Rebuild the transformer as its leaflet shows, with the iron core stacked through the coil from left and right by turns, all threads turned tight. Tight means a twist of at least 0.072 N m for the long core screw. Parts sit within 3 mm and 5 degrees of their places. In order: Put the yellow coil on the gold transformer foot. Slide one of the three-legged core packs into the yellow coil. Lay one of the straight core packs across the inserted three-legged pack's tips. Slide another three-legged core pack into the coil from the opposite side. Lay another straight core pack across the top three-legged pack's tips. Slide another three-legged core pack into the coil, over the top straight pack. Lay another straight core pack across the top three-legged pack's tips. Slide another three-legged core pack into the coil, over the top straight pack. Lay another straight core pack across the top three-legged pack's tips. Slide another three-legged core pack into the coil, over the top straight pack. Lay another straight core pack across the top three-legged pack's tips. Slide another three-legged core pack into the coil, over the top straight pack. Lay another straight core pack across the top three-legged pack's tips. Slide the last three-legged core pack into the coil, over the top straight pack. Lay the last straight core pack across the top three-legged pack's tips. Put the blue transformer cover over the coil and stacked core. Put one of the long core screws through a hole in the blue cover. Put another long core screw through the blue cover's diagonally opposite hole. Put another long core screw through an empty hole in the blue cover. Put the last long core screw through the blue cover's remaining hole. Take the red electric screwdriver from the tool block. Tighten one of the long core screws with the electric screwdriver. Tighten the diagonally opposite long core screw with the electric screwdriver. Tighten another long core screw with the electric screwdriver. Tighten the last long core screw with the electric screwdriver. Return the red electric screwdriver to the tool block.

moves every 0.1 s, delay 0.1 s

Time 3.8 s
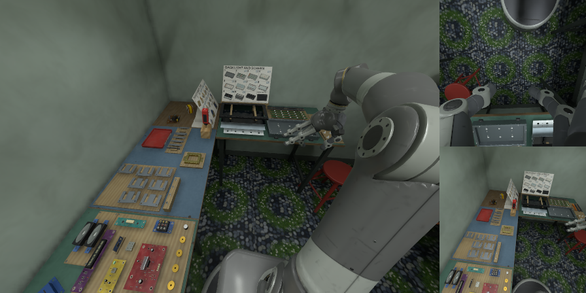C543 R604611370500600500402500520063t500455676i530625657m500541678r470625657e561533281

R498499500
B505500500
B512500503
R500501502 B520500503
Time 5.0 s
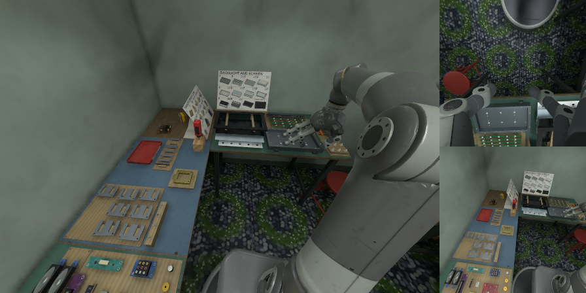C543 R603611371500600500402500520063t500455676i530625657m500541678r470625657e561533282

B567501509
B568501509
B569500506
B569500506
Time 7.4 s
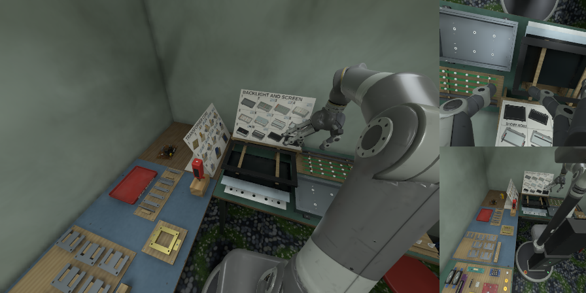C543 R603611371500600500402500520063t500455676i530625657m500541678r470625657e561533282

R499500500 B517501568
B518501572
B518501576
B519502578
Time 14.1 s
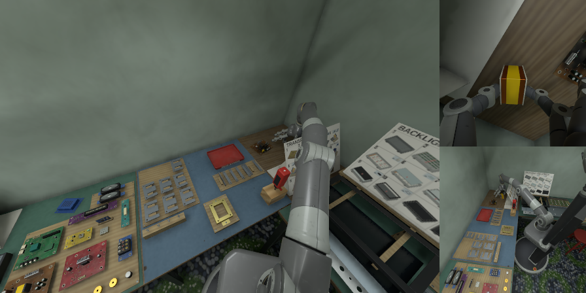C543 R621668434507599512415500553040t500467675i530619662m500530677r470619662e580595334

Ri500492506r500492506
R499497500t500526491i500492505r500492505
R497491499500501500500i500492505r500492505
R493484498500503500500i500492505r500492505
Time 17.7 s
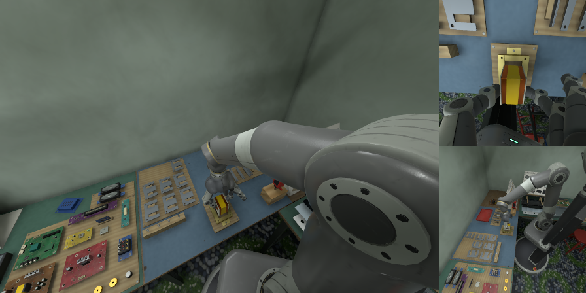C543 R499654326505599488591500542040t500467675i530599675m500530677r470599675e533527265

R500500500
R500504500
R499509501
R499513501501499500500
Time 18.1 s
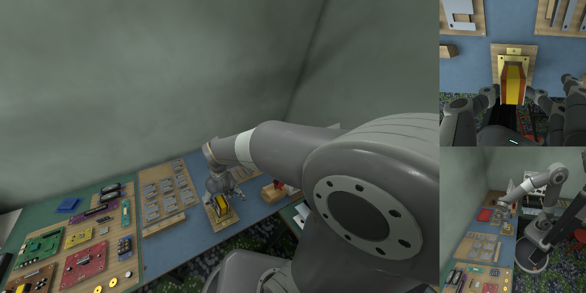C543 R499656326505599488591500542040t500467675i530599675m500530677r470599675e532527267

R500514501
R500512500
R500509501
R500507500
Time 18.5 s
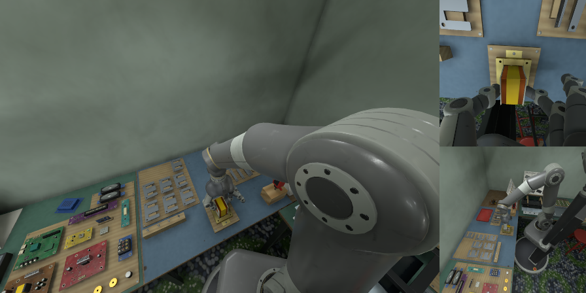C543 R499663326506599488590500543040t500467675i530599675m500530677r470599675e530528270

R500506500
hold
hold
R500500500
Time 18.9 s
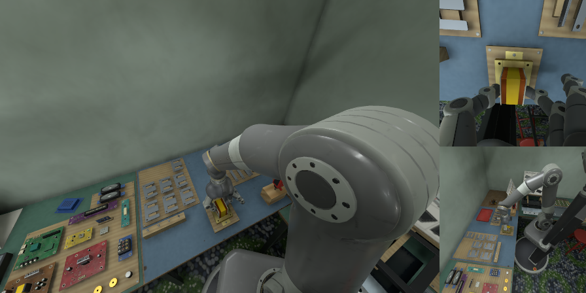C543 R499665327506599489590500543040t500467675i530599675m500530677r470599675e529529271

hold
R500501500t500520494i500499500m500466487r500499500
Rt500511499i500503498m500472492r500503498
Rt500489507i500513492m500503505r500513492
Rt500458506i500520487m500535506r500520487
R500502500500500499500t500445499i500521485m500550502r500520486
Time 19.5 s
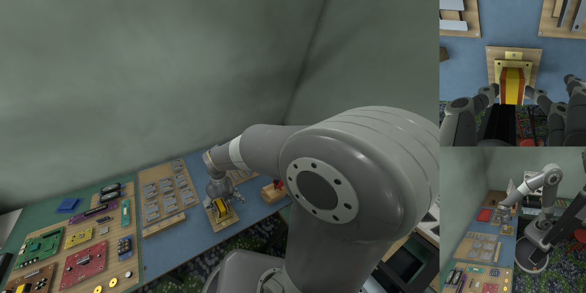C543 R499665327505599489590500543063t500453682i530611668m500539683r470611668e529529271

Rt500454494i500514489m500549496r500514489
Rt500476494m500530494
R500500499t500489496
Rt500495498
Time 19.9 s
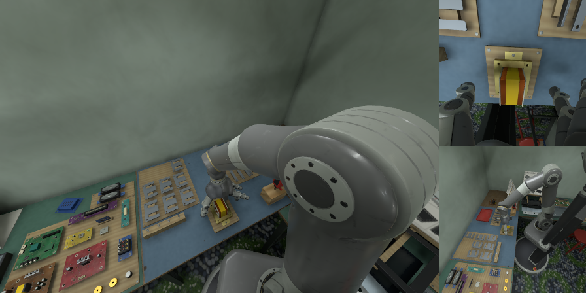C543 R499665327506599489590499543152t500410677i530624657m500589679r470624657e529529271

R500499500t500501499m500498499
R500492500t500510499m500489499
R497485501500497501500t500510499m500489499
R486481506501486501500t500510499m500489499
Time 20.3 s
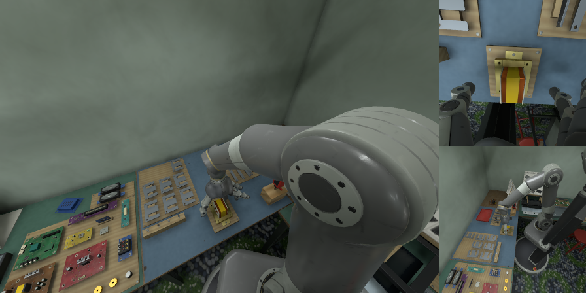C543 R498662327506599489590500544138t500418676i530625657m500579678r470625657e530528269

R473483512502474501500t500508499m500488500
R463495516502465501500t500507500m500487500
R459508517502459502500t500506500m500494500
R456515519502456503500t500507500m500495500
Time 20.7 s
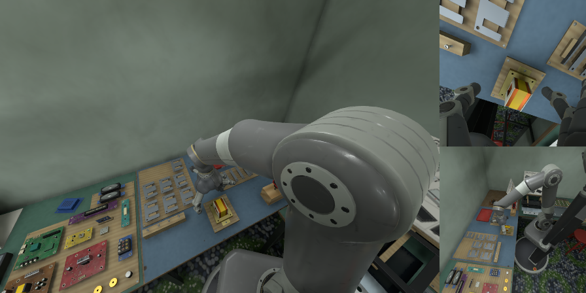C543 R484659333508600496556499583116t500426676i530625657m500566678r470625657e525530274

R455517520503456503500t500507499m500497500
R456517520502456504500t500501500m500495500
R457517519501457505500t500507501i500496504m500480500r500496504
R463515517501463504500t500503500i500501500m500499500r500501500
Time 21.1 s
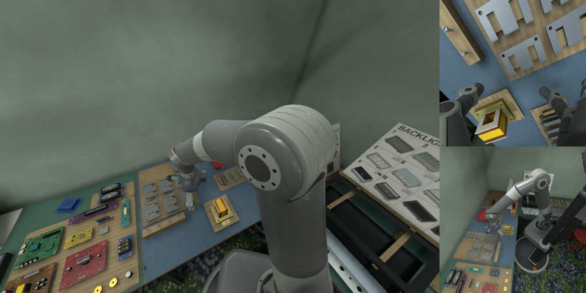C543 R464667342504600501490499600103t500431676i530624657m500558678r470624657e516536287

R471511514501471504500t500504499m500505500
R480507509500481503500t500501499i500501499r500501499
R489505506500489502500
R495502503500495501500i500501499r500501499
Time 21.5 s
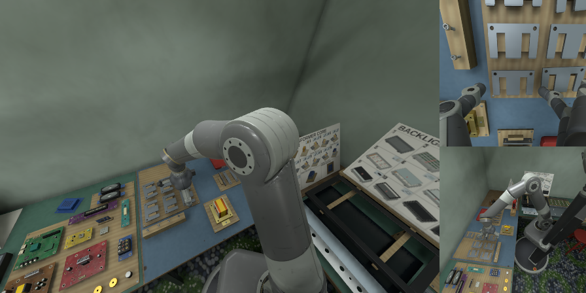C543 R454671347500600502458498591104t500435676i530623658m500562678r470623658e513541294

hold
hold
hold
R502509497501500501500
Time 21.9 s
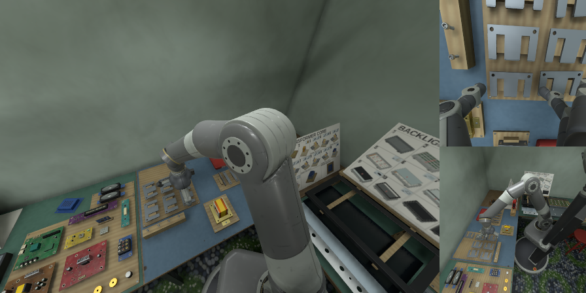C543 R453671347499600502458498591104t500435676i530623659m500562678r470623659e513541294

R503516495
R502517497
R501514499
R500508500
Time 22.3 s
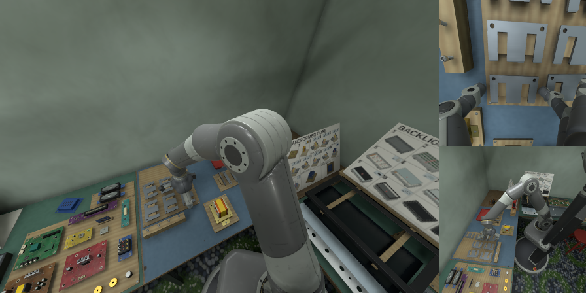C543 R454678346499600503458497590103t500435676i530623659m500562678r470623659e511543296

hold
hold
R500500502t500505500m500496500
R499500503t500507500m500497500
Rt500508500i500500499m500489500r500500499
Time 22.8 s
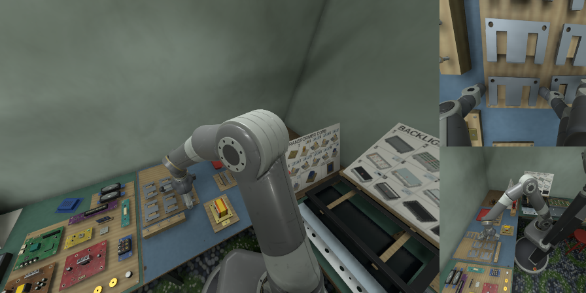C543 R454678346499600503458497591100t500437676i530623659m500560678r470623659e511543297

Rt500517500i500497502m500474498r500497502
Rt500526498i500494505m500461494r500494505
Rt500529497i500494505m500459492r500494505
Rt500532496i500495504m500457491r500495504
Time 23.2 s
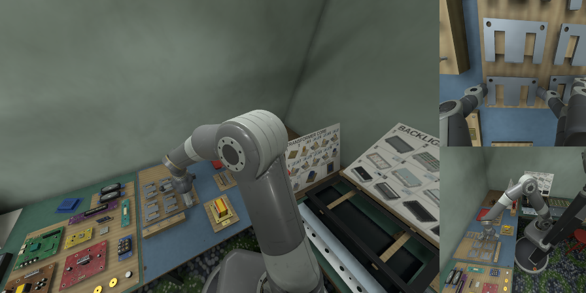C543 R454678347499600502458497591089t500441676i530615665m500554678r470615665e511543297

Rt500531496i500496503m500458491r500496503
R501498499t500528497i500496503m500461492r500496503
R503495496t500526497m500463493
R508491491t500524498i500497502m500465494r500498501
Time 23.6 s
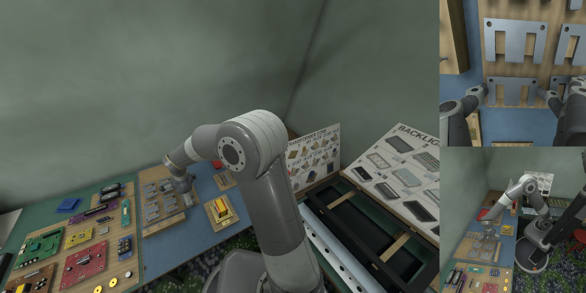C543 R454678346499600502458497591089t500442676i530610669m500554678r470610669e512543296

R514487487m500466495r500498501
R520487483t500523498m500467495
R522490480m500468495r500496502
R523492479t500522498i500499500
